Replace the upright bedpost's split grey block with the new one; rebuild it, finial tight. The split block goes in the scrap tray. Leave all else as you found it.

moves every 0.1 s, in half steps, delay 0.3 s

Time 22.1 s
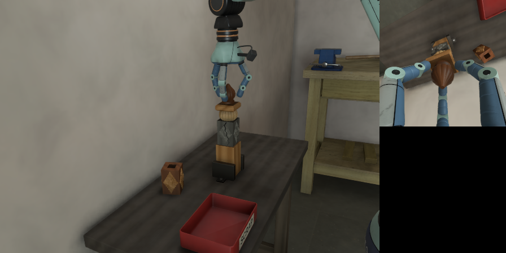C519 R526550472500600500402500518051t500466646i529517647m471517647e578463407

R500500500502604500500
R500500500502604498500
R500500500500604500500
R498500500500604500500
R500500500500606500500
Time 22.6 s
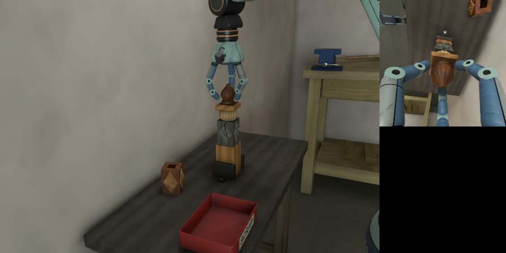C519 R526550472500600500462500593051t500466646i529517647m471517647e578463407

R500500500502606500500
R500500500502606500500
R500500500502606500500
R500500500500606500500
R500500500500606500500
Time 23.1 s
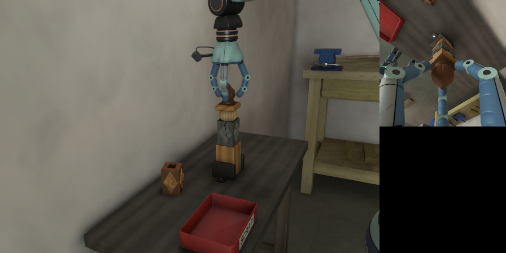C519 R526550472500600500558500581051t500466646i529517647m471517647e578463407

R500500500502604500500
R500500500502604500500
R500498500500606500500t500505500i495498500m505497500
R500500500500606500500t500510500
R500500500502598498500t500504500i495497500
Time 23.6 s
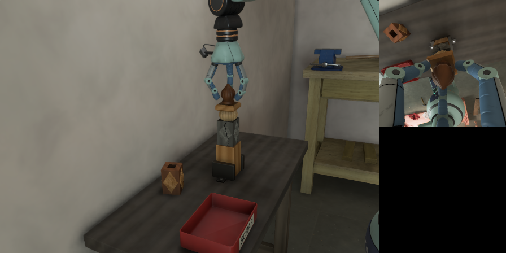C519 R526550472500600500600500495051t500466646i529517647m471517647e578463407

R500500500502572498500t500504500i496497500m505497500
R500500500500542500500t500501500i499499500m501499500
Rt500505499i495497498m505497498
R500500500500500500500t500508497i490495496m509495496
R500500500500492500500i490495496
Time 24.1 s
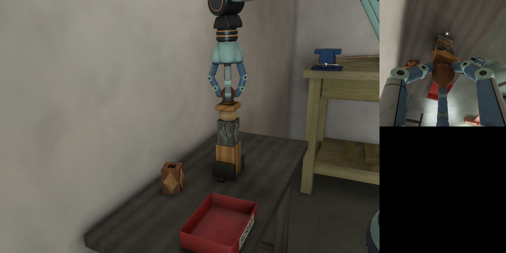C519 R526550472500600500575500434039t500473647i525513647m477513647e578463407

R500498500500484500500t500508497i489495496m510495496
R500498500500464500500
R500498500500442500500t500507498
R500498498500422500500
R500498498498406500500
